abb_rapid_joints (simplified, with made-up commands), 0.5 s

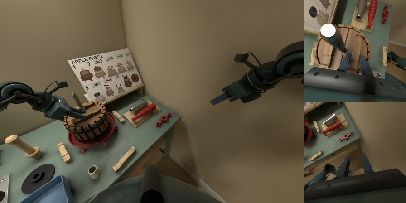R joints 101 76 -82 126 -88 76 22, 427 -259 313, 43 24 -87, 49 -87 0, 35. L joints 56 84 -56 114 -83 63 -18, 441 333 212, 35 -36 -86, -71 -71 0, 31. Torso joints 365. Base. Head 0 40. Camera 115 0 563, 77 0 -64, 0 -100 0
T_ROB_R: MoveAbsJ [101.2,76.2,-82.4,126.0,-87.7,75.7,22.4], v10, fine, tool0;
T_ROB_R: g_MoveTo 34.6;
T_ROB_L: MoveAbsJ [56.2,84.4,-55.8,114.5,-83.4,62.7,-18.1], v10, fine, tool0;
T_ROB_L: g_MoveTo 30.6;
Set_torso [364.9];
Set_base [0.0,0.0,0.0];
Set_head [-0.1,39.5];

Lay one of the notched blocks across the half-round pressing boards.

T_ROB_L: MoveAbsJ [56.6,93.1,-53.6,110.2,-74.3,65.6,-28.8], v150, fine, tool0;
T_ROB_L: g_MoveTo 47.6;
Set_base [-0.1,0.1,0.0];
Set_head [-0.2,39.5];
